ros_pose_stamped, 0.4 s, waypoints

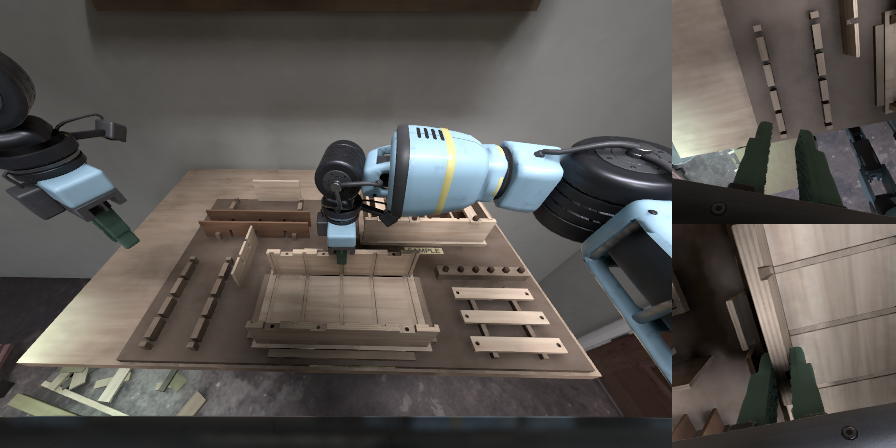R 463 -12 979, -1 -2 -100, -100 2 1, 12. L 404 337 1106, -1 0 -100, -44 -90 0, 22. Base. Head 0 45. Camera 168 0 1369, 71 0 -71, 0 -100 0
right_pose: {position: {x: 0.4634, y: -0.0120, z: 0.9790}, orientation: {x: 0.699, y: -0.715, z: 0.005, w: 0.009}}
right_gripper: {position: 0.0118}
left_pose: {position: {x: 0.4042, y: 0.3374, z: 1.1064}, orientation: {x: 0.974, y: -0.227, z: -0.003, w: 0.001}}
left_gripper: {position: 0.0218}
base: {forward: 0.0000, left: 0.0000, turn_left: 0.000}
head: {pan: 0.001, tilt: 0.784}

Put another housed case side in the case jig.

right_pose: {position: {x: 0.4636, y: -0.0113, z: 0.9737}, orientation: {x: 0.699, y: -0.715, z: 0.002, w: 0.007}}
right_gripper: {position: 0.0002}
left_pose: {position: {x: 0.4041, y: 0.3374, z: 1.1064}, orientation: {x: 0.974, y: -0.228, z: -0.003, w: 0.001}}
base: {forward: -0.0001, left: -0.0001, turn_left: 0.000}
head: {pan: 0.004, tilt: 0.782}
